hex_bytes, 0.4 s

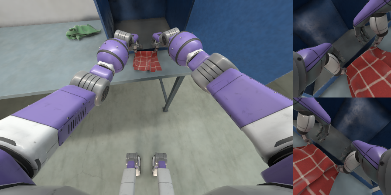R 56 434 618, -8 96 28, -28 -30 91, 22, tips 15 29 124, 21 65 125, 4 65 125, -13 65 122. L -70 435 609, 5 96 29, -15 29 -94, 23, tips 15 -29 124, 21 -65 125, 4 -68 127, -13 -68 122. Base. Head 0 62. Camera 1284, 0 88 47, 100 0 0

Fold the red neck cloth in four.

8088126B883A807805C6780080080080080080080080080080080080081E7E86B47C58047FDC6B8008008008008008007F98147FA800800800800800800800800
